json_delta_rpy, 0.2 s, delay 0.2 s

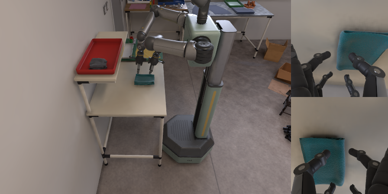R 504 -194 70, 16 9 -98, 2 -100 -9, 40, tips 0 -30 145, 23 103 129, 0 28 146, -23 100 131. L 393 -195 67, 30 -3 -95, 2 100 -3, 39, tips 0 29 145, 23 -99 132, 0 -27 146, -23 -103 129. Base. Camera 366 1243 1039, 4 -74 -67, -100 -3 -2

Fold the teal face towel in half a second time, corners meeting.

{"right": {"position": {"x": -1.3, "y": -0.6, "z": -16.7}}, "left": {"position": {"x": -1.6, "y": 0.2, "z": -15.9}}}
